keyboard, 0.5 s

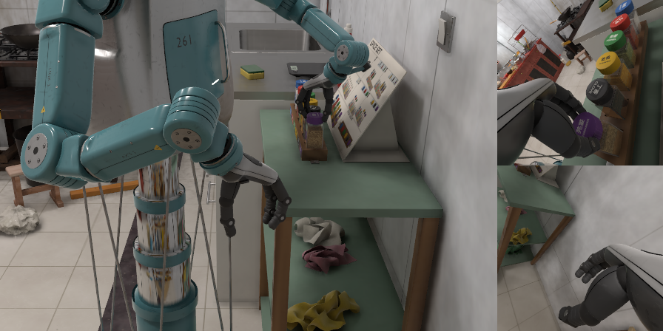R 10 467 807, 0 100 0, 86 0 51, 54, tips 15 12 124, 21 81 126, 4 81 125. L 196 554 1571, -1 100 0, 78 1 -63, 40, tips 16 -17 125, 20 -71 125, 4 -72 125. Base. Camera 680, 1 41 91, 100 -1 0

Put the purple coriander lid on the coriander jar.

R> x1 L> x15 thumb -1 4 0 index 0 -3 0 middle 0 -1 0
